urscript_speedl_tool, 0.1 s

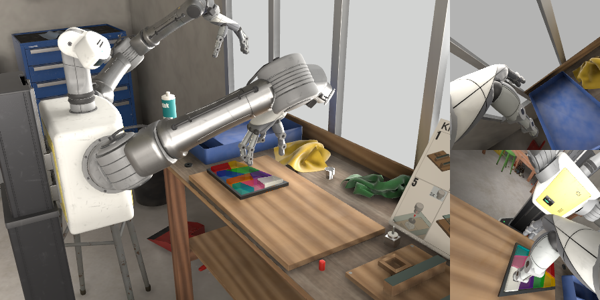R 94 543 1219, 2 100 3, -93 3 -36, 89, tips 10 -2 134, 26 103 136, 7 103 135, -11 44 71. L 8 356 1744, 0 100 0, -90 0 -44, 104, tips 9 10 133, 25 -112 135, 6 -113 135, -11 -113 131. Camera 688, -2 39 92, 100 4 0

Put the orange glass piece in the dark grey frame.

speedl(in_tool([0.101, -0.049, -0.082, -0.13, -0.03, 0.01]), a=5) # right
rq_move(36) # right
set_thumb([0.000, 0.000, 0.000]) # right
set_index([0.000, 0.000, 0.000]) # right
set_middle([0.000, 0.000, 0.000]) # right
set_ring([0.000, 0.000, 0.000]) # right
speedl(in_tool([0.001, -0.001, 0.000, 0.00, 0.00, 0.00]), a=5) # left
rq_move(0) # left
set_thumb([0.000, 0.000, 0.000]) # left
set_index([0.000, 0.000, 0.000]) # left
set_middle([0.000, 0.000, 0.000]) # left
set_ring([0.000, 0.000, 0.000]) # left
